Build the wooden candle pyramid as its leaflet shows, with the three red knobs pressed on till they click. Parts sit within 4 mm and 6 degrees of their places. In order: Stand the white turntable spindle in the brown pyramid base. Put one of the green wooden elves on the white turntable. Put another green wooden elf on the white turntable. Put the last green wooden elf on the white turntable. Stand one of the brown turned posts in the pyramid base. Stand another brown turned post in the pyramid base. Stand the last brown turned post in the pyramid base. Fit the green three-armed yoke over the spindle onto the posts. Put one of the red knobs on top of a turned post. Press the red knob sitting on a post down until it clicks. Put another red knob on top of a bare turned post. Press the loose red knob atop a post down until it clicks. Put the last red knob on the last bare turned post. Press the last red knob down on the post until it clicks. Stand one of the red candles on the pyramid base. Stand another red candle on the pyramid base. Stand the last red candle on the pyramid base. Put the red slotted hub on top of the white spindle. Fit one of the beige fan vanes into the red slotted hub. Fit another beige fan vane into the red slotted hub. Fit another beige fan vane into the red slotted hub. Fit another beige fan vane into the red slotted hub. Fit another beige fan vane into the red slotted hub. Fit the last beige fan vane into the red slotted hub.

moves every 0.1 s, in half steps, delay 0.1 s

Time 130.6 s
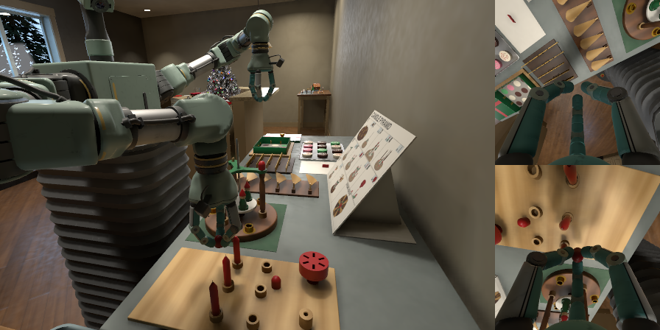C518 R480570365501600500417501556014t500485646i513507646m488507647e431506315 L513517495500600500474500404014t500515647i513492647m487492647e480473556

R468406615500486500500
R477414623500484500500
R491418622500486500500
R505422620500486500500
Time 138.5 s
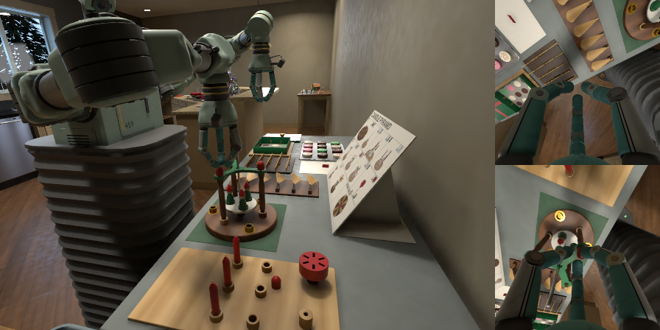C518 R483546399500600500411500546023t500479647i516509646m483510646e455492335 L513518495500600500474500404014t500515647i513492647m487492647e480473556

R541544410500544500500t500498500
R546562402500550500500
R550566400500552500500
R548568400498552502500
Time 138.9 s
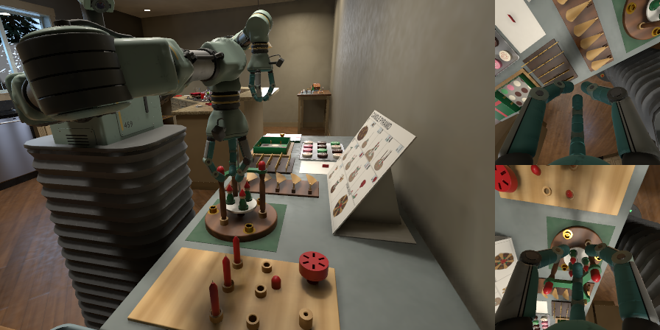C518 R490554385500600500425500566029t500477647i519511646m481511646e449498328 L513517495500600500474500403014t500515647i513492647m487492647e480473556

R548566402498552500500
R546566404498552500500
R546566404498552500500
R546566402498552500500
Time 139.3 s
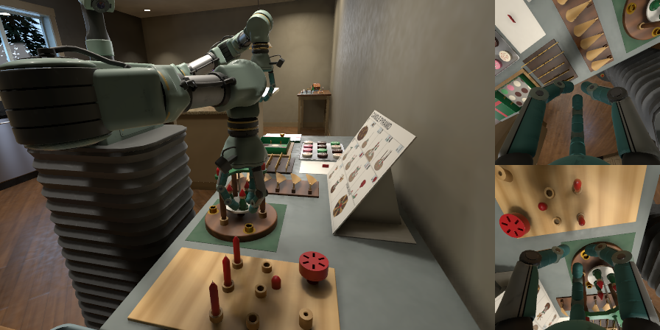C518 R498564370499600500446500584029t500477647i519511646m481511646e445504324 L513517495500600500474500404014t500515647i513492647m487492647e480473556

R546566402498552500500
R546566406500550500500
R541562416500536500500
R533558431
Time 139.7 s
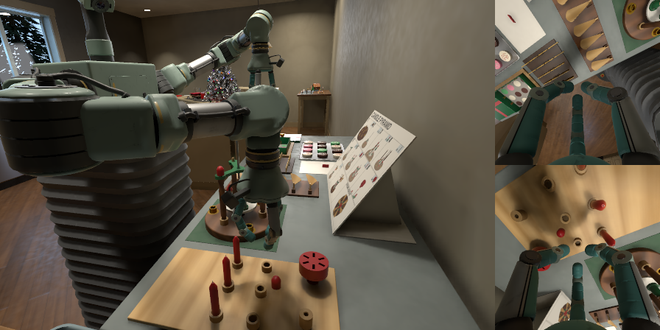C518 R505575356498600500470499596029t500477647i519511646m481511646e443511324 L513517495500600500474500403014t500515647i513492647m487492647e480473556

R520548455
R509536476498502498500
R502520490
R500508498
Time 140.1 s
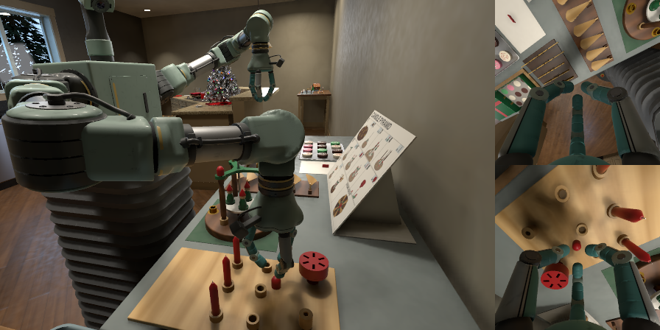C518 R508582350498600500474500596029t500477647i519511646m481511646e444514324 L513517495500600500474500404014t500515647i513492647m487492647e480473556

hold
hold
hold
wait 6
R498516504502500498500
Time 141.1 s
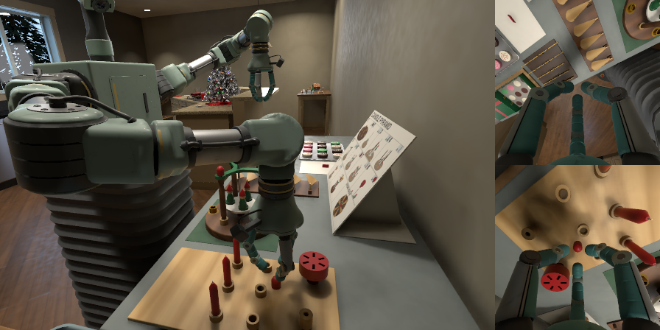C518 R508582350499600499474500596029t500477647i519511646m481511646e444515324 L513518495500600500474500403014t500515647i513492647m487492647e480473556

R500536506
R500550506
R500550504500500498500
R498534502
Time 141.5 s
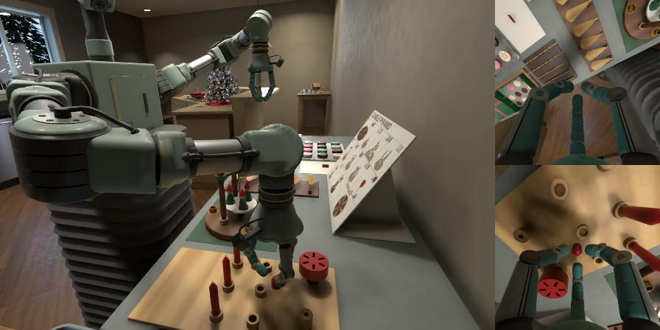C518 R509589350499600500474500596029t500477647i519511646m481511646e444519325 L513518495500600500474500404014t500515647i513492647m487492647e480473556

hold
hold
hold
R498498500
hold
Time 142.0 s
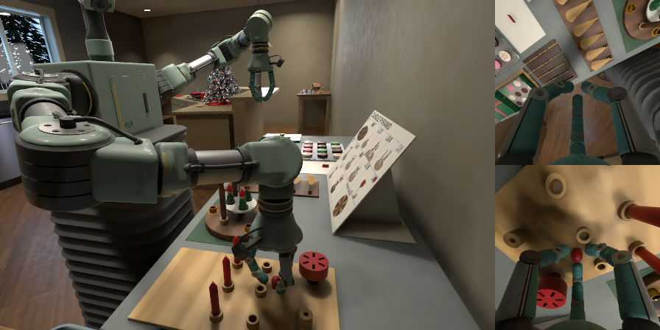C518 R509591350500600500474500596029t500477647i519511646m481511646e444520325 L513517495500600500474500404014t500515647i513492647m487492647e480473556

hold
Rt500505500i496498500m504498500
hold
R498498498t500505500m504497500
Rt500505500i496498500m504497500
Rt500505500i496498500m504497500
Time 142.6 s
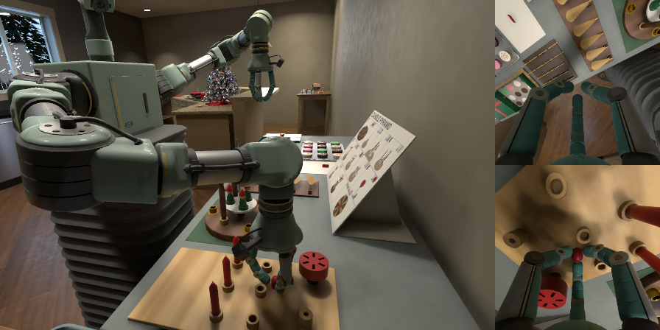C518 R509591350500600500474500596019t500483647i515509646m485509647e444520325 L513518495500600500474500403014t500515647i513492647m487492647e480473556

Rt500505500i496498500m504498500
Rt500502499i497498499m503498499
Rt500507496i491495495m509495495
Rt500511494i486491491m515491491
Rt500513493i484490490m516491490
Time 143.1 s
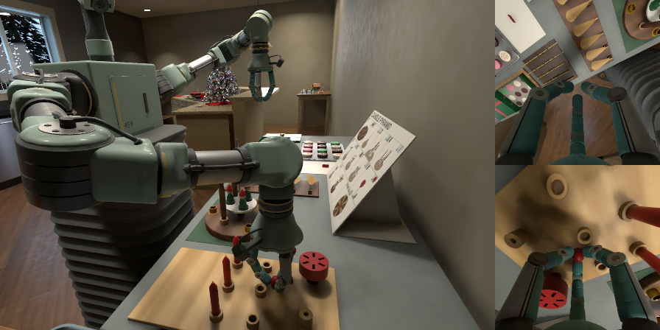C518 R509591350500600500474500596015t500486647i514508647m487508647e444520325 L513518495500600500474500403014t500515647i513492647m487492647e480473556

R498486500i485491491
R498466500
R496436502
R496406502
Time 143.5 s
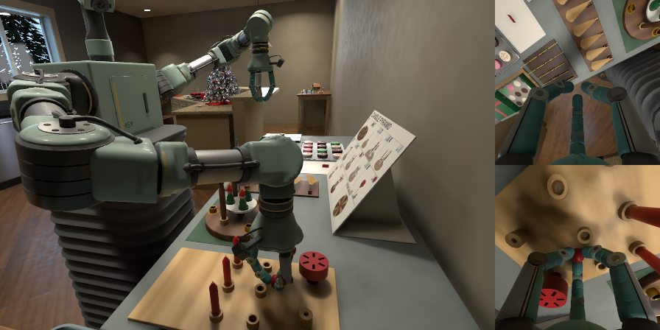C518 R509589350500600500474500597014t500486646i513508646m487507646e444518325 L513518495500600500474500403014t500515647i513492647m487492647e480473556

R490382512
R483370529
R470372553500494500500
R457386578500486500500
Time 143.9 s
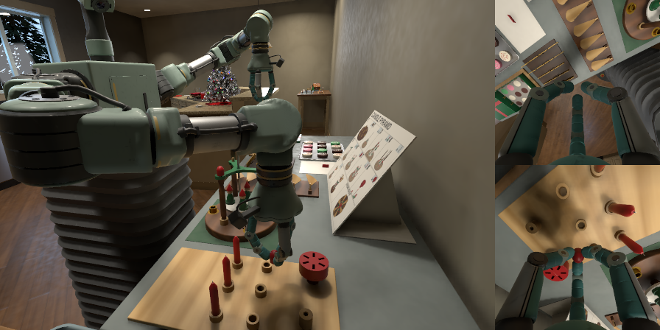C518 R508572352500600500474500596014t500486646i513508646m487507646e443508323 L513517495500600500474500404014t500515647i513492647m487492647e480473556

R446404596500476500500
R438420610500470500500
R434430617500466500500
R435436621502464502500
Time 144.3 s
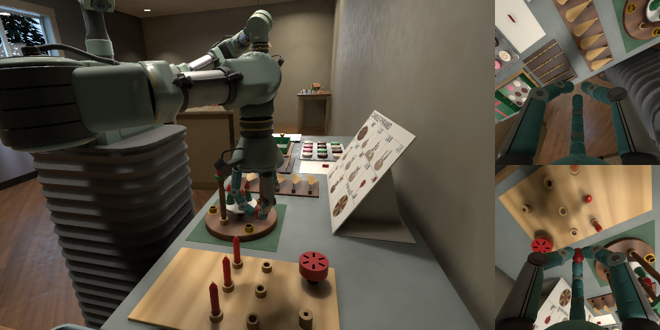C518 R500557367501600500462501593014t500486646i513508646m487507646e444500324 L513517495500600500474500403014t500515647i513492647m487492647e480473556

R435438623502464502500
R437438623500464502500
R437436625500464500500
R441436624500466500500
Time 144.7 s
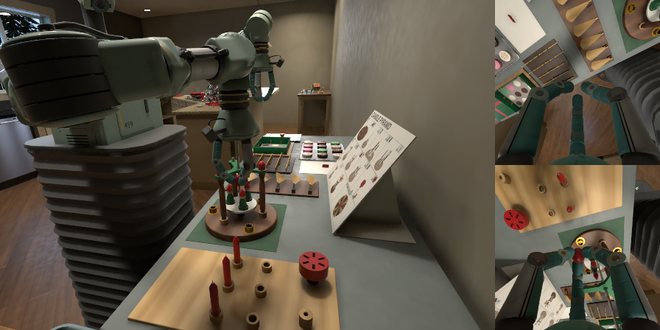C518 R490548386500600500445500584014t500486646i513508646m487507646e450494330 L513518495500600500474500403014t500515647i513492647m487492647e480473556

R447436628502466500500
R457436630502466500500
R473438631500464500500
R495442632500464500500
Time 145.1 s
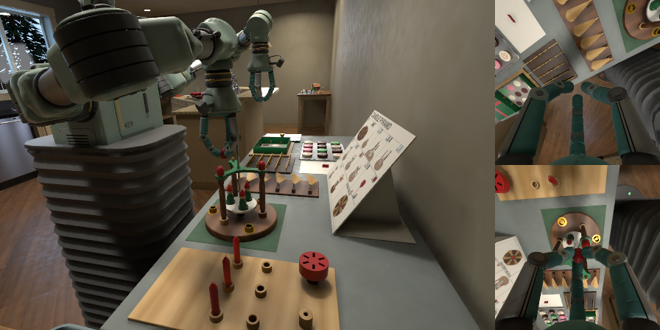C518 R482538406501600500431500572014t500486646i513508646m487507646e460488343 L513518495500600500474500404014t500515647i513492647m487492647e480473556

R515464626500468500500
R528500611502476502500
R529536583502484500500
R522558551502490500500
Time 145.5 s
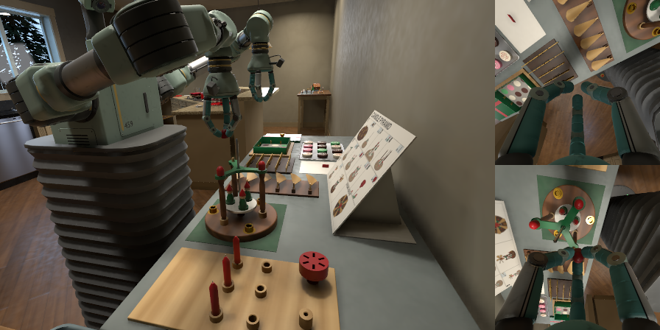C518 R485533425500600500420500560014t500486646i513508646m487507646e469484359 L513518495500600500474500404014t500515647i513492647m487492647e480473556

R511562524
R502552508
R498540500
R498530498
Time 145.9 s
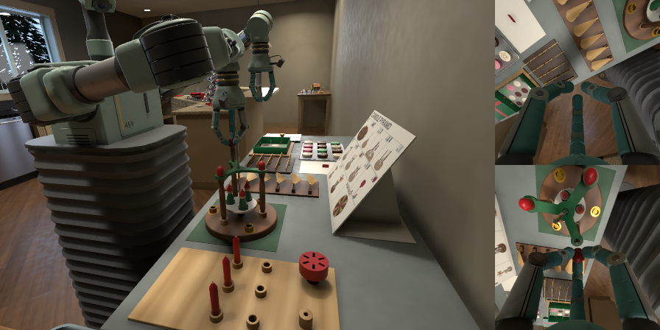C518 R487543430500600500418500557014t500486646i513508646m487507646e471491362 L513518495500600500474500404014t500515647i513492647m487492647e480473556

R498522498
R498514498
R498508498
R496504498
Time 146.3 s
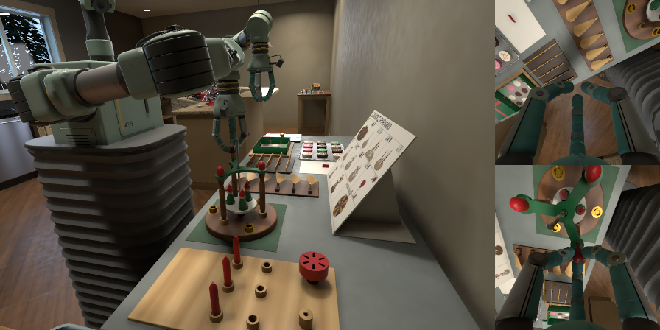C518 R487546430500600500418500557014t500486646i513508646m487507646e471493362 L513518495500600500474500404014t500515647i513492647m487492647e480473556

hold
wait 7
R498498496
hold
hold
